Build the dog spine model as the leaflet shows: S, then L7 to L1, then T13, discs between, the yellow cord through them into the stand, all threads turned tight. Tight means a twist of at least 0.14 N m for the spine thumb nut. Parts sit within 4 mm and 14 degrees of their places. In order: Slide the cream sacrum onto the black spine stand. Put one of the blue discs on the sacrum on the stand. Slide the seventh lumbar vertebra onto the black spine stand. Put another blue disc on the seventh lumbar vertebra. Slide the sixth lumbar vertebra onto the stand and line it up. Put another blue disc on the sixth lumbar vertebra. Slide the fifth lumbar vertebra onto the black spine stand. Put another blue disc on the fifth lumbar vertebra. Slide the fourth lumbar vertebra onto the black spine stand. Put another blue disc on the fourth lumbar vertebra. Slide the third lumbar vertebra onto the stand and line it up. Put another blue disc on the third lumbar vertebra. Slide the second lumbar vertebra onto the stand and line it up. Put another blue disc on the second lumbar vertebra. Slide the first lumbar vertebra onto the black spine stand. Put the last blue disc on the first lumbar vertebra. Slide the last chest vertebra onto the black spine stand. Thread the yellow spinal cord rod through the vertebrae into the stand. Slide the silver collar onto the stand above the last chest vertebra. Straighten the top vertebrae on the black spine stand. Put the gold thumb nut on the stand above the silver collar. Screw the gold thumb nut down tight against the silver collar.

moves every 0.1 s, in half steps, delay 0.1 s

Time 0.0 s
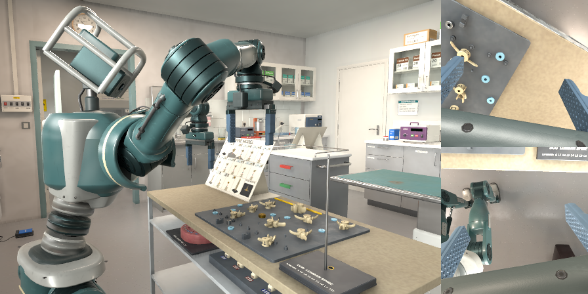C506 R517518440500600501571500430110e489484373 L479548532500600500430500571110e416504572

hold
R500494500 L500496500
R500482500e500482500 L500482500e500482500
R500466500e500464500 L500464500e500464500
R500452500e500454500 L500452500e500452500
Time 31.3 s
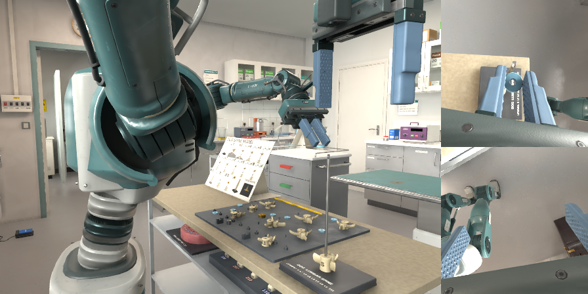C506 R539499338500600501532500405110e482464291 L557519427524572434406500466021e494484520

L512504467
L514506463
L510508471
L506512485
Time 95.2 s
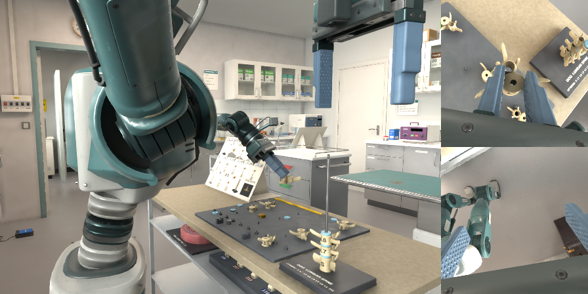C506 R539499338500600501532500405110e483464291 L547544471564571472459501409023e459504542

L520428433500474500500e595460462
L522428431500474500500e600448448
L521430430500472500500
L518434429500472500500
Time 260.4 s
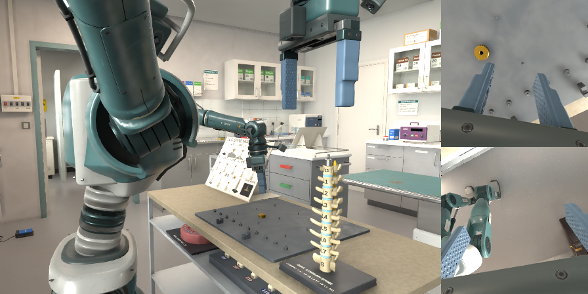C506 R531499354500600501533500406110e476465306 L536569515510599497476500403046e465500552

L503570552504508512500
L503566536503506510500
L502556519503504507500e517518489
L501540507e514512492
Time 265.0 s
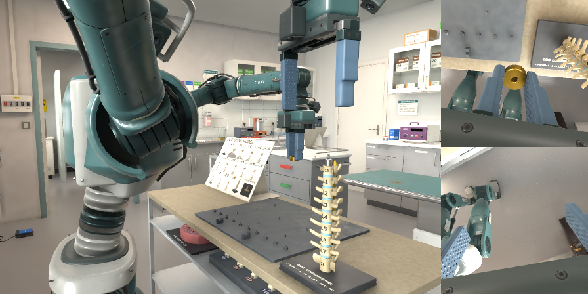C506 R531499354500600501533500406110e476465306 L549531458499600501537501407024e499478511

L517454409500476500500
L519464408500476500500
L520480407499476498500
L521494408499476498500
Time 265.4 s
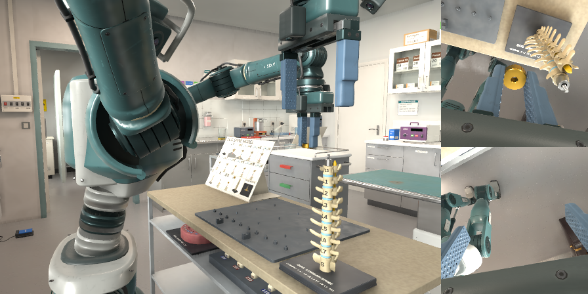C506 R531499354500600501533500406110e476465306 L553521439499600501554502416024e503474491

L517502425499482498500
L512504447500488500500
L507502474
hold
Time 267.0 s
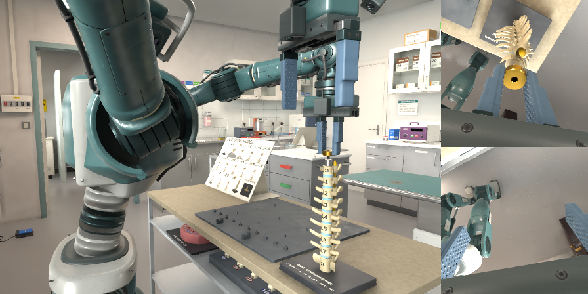C506 R531499354500600501533500406110e476465306 L560523422499600501567501426024e504478471

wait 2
L500502500500500500504
L500504500500508500500
L500504500500544500500
L500502500500584500500
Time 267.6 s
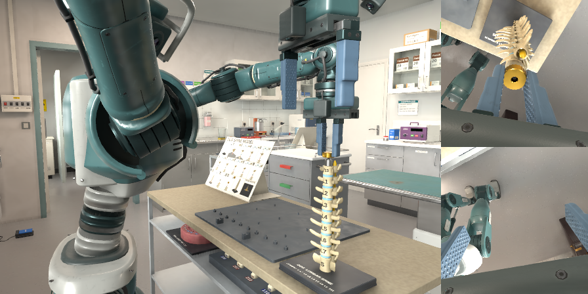C506 R531499354500600501533500406110e476465306 L560524422499600501565501424024e504479471

L500502500500606500500
L500502500500610500500
L500502500500610500500
L500502500500612500500
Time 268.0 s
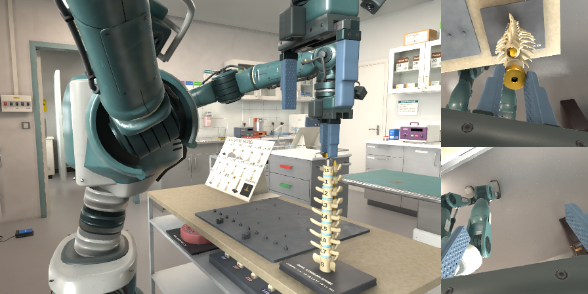C506 R531499354500600501533500406110e476465306 L560525422500600501502501400024e505480472

L498502501500612500500
L500502503500610500500
L500502503500610500500
L501502502501610502500
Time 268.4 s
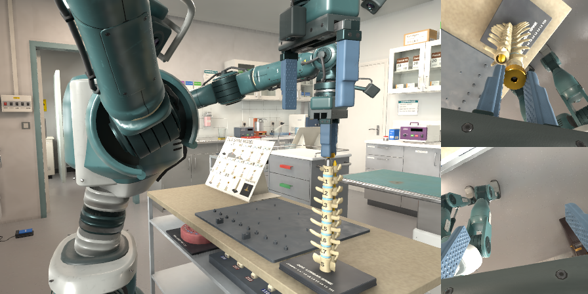C506 R531499354500600501533501406110e476465306 L560525422500600501436501423024e505481472

L501502502501612502500
L501502502500610500500
L501502502500610500500
L501502502500610500500
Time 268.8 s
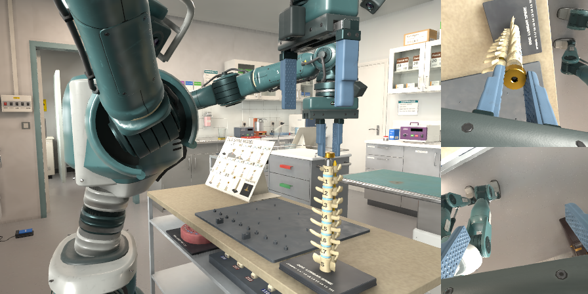C506 R531499354500600501533501406110e476465306 L560525422500600501400500503024e506482472

L501502502500610500500
L501502502500610500500
L501502502500610500500
L501502502500610500500
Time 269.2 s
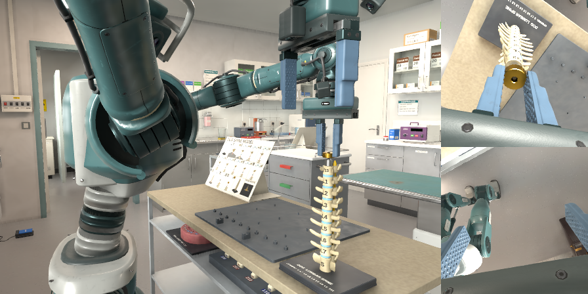C506 R531499354500600501533501406110e476465306 L560525422500600501433499574024e506483472

L501502502500610500500
L501502502500610500500
L501502502500608500500
L501502502500602500500
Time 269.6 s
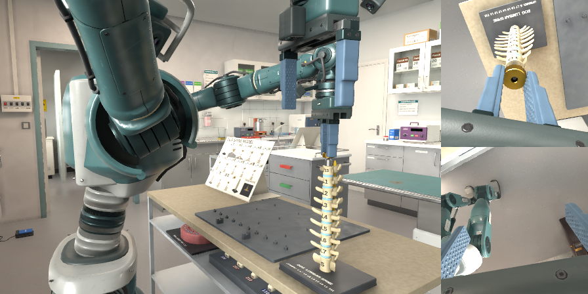C506 R531499354500600501533501406110e476465306 L560525422499600501507500600024e506484472

L501502502500566500500
hold
hold
hold
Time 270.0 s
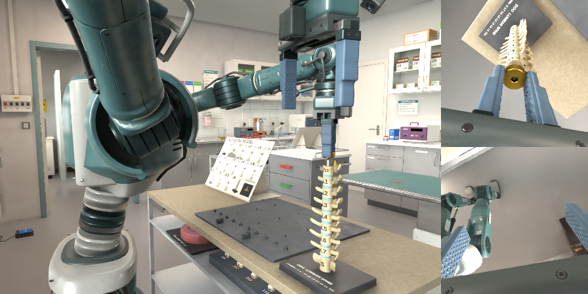C506 R531499354500600501533501406110e476465306 L560525422499600501553500585024e506484472

L501502502500500500510
L501502502500500500509
hold
hold
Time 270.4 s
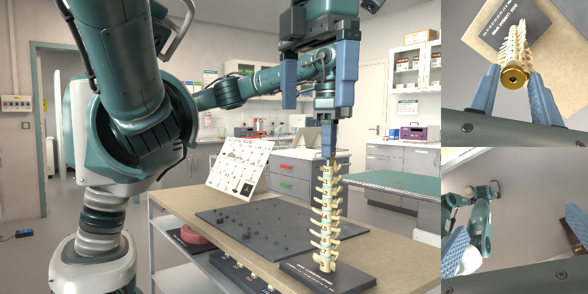C506 R531499354500600501533500406110e476465306 L560525422499600501554500584033e506484473

L500500497500476500500
L500500497500434500500
L500500500500404500500
L500500500500394500500
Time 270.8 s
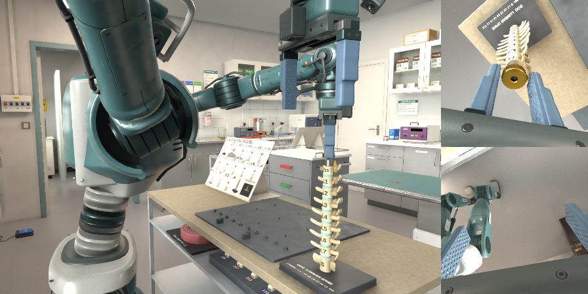C506 R531499354500600501533500406110e476465306 L560525422499600501534500594033e506484472

L500500500500392500500
L500500500500392500500
L500500500500394500500
L500498500500392500500
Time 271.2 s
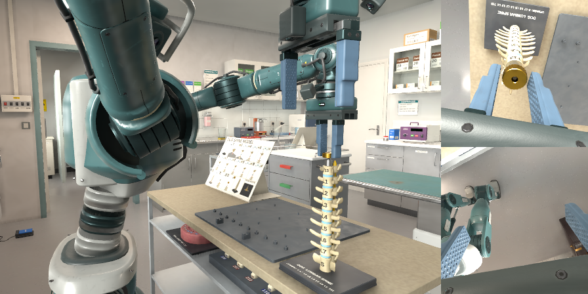C506 R531499354500600501533500406110e476465306 L560525422500600501458499591033e506484472

L500498500500392500500
L500500500500392500500e500490503
L500502500500392500500
L500500500500392500500
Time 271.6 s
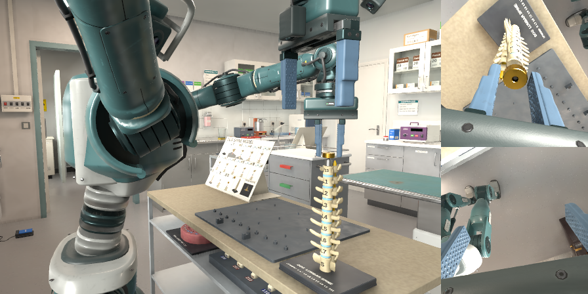C506 R531499354500600501533500406110e476465306 L560525422500600501406499535033e506482472

L500500500500394500500
L500500500500392500500
L500500500500392500500
L500500500500390500500
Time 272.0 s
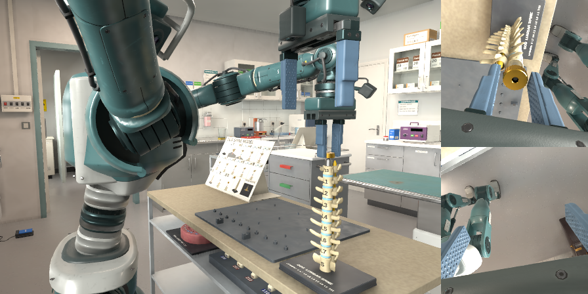C506 R531499354500600501533501406110e476465306 L560525422499600501414500449033e506481472

L500500500500392500500
L500500500500392500500
L500500500500392500500
L500500500500392500500
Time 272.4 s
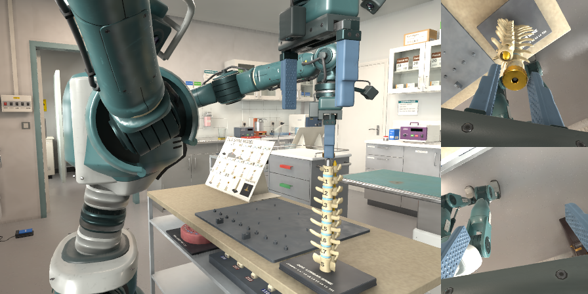C506 R531499354500600501533500406110e476465306 L560525422499600501476501403033e505480472

L500500500500392500500
L500500500500394500500
L500498500500394500500
L500498500500392500500
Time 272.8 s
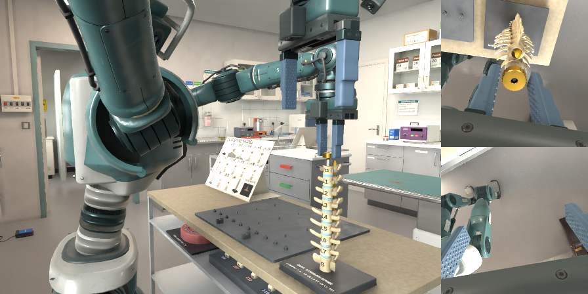C506 R531499354500600501533500406110e476465306 L560525422499600501551501414033e505479472

L500500500500392500500
L500500500500392500500
L500500500500392500500
L500500500500394500500
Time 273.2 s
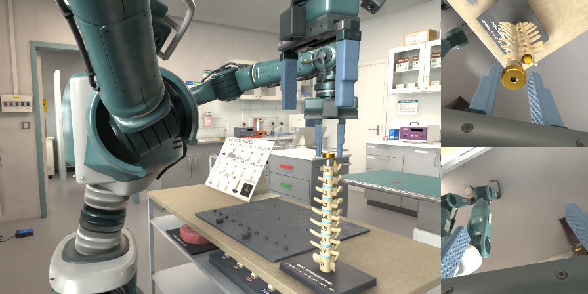C506 R531499354500600501533500406110e476465306 L560525422500600501594501467033e505478472

L499500498500418500500
L500500500500458500500
hold
hold
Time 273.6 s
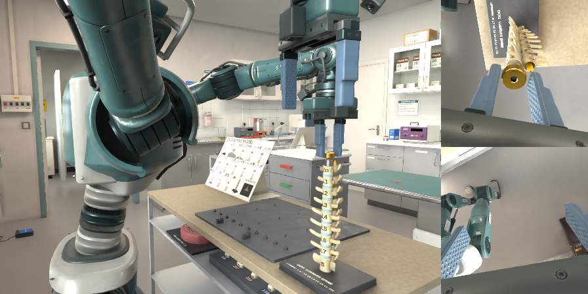C506 R531499354500600501533500406110e476465306 L560525422500600501597500524033e504477472

L500500500500500500494
hold
hold
L500500500500502500494
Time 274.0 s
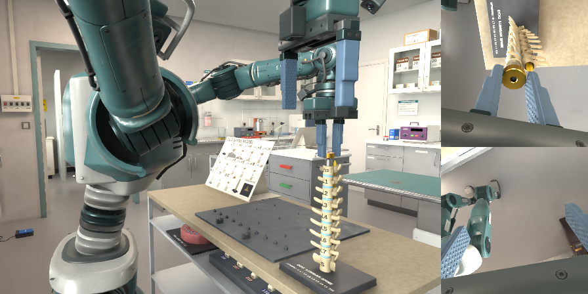C506 R531499354500600501533500406110e476465306 L560525422500600501597500524027e504477472

hold
L501500502500500500494
L501500502500522500500
L501500502500564500500
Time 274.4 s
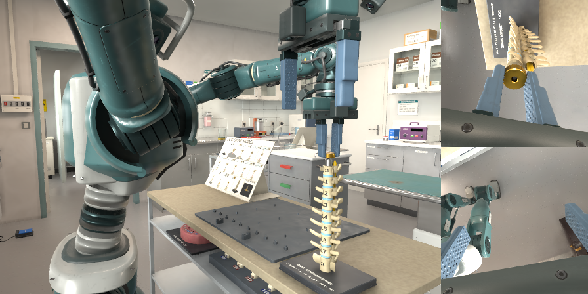C506 R531499354500600501533500406110e476465306 L560525422500600501598500522024e504477472

L501500502500596500500
L501500502500608500500
L501500502500608500500
L501500502500610500500
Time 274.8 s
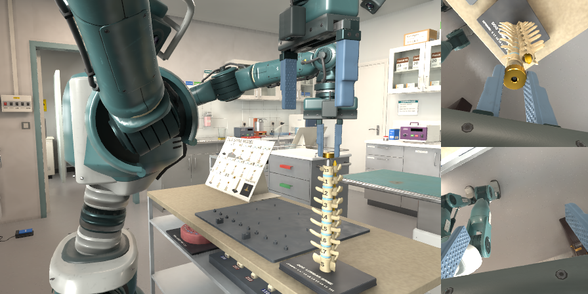C506 R531499354500600501533500406110e476465306 L560525422499600501589501455024e505478472

L501500502500610500500
L501500502500608500500
L503500500500608500500
L503500500500606500500
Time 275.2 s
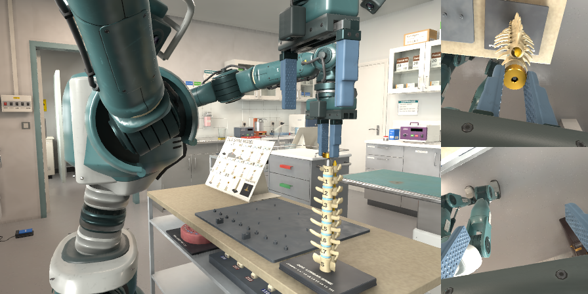C506 R531499354500600501533500406110e476465306 L560525422499600501531501405024e505479472

L503500500500608500500
L503500500500608500500
L503500500500610500500
L503500500499610498500
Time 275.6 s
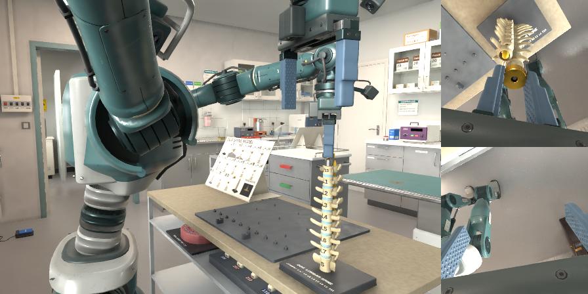C506 R531499354500600501533500406110e476465306 L560525422499600501454500411024e505481472

L503500500499608498500
L503500500500608500500
L503502500500608500500
L503502500499608498500
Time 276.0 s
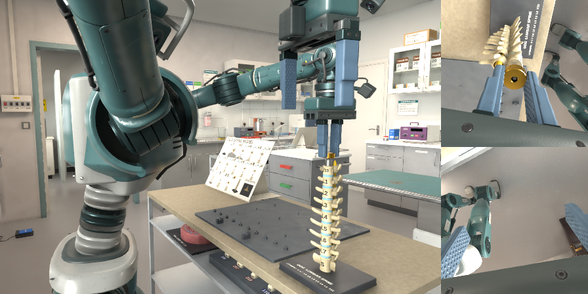C506 R531499354500600501533500406110e476465306 L560525422499600501405499470024e506482472

L503502500500608500500
L501502502500610500500
L501502502500608500500
L501502502500610500500
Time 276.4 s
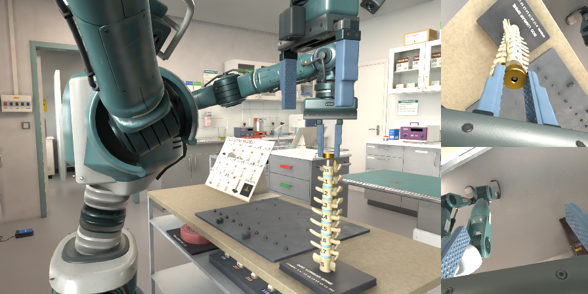C506 R531499354500600501533500406110e476465306 L560525422499600501407499538024e506483472

L501502502500608500500
L501502502500608500500
L501502502500608500500
L501502502500608500500
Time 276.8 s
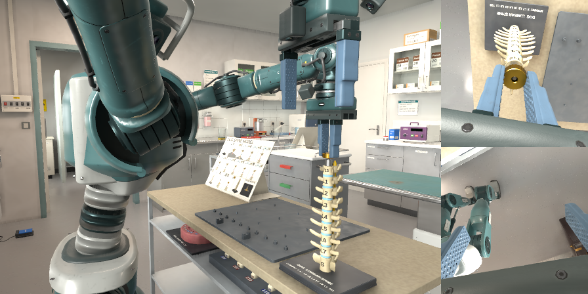C506 R531499354500600501533501406110e476465306 L560525422500600501471499596024e506483473

L501502502500608500500
L501502502500608500500
L501502502500586500500
L501502502500544500500
